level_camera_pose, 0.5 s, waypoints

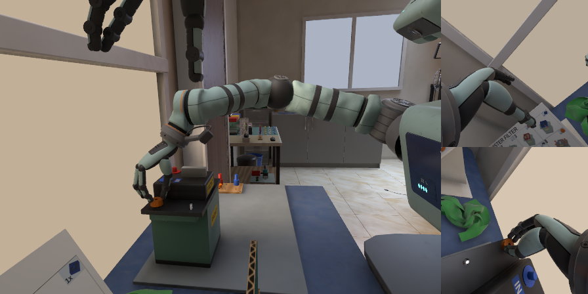R -144 217 531, 1 100 0, -91 1 -41, 15, tips 13 26 105, 20 53 106, 6 53 105. L -69 -33 274, -34 94 5, 93 34 -14, 81, tips 13 10 103, 18 -89 104, 3 -90 105. Base. Camera 413, -1 22 98, 100 4 0
R464554383501600500409501459015t500500500i500500500m500500500 L483492319466594505593534486081t500500500i500500500m500500500 B500500500

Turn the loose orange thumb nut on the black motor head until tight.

R464555383500600500428500569014m499500501 L482492318467594505593534486081
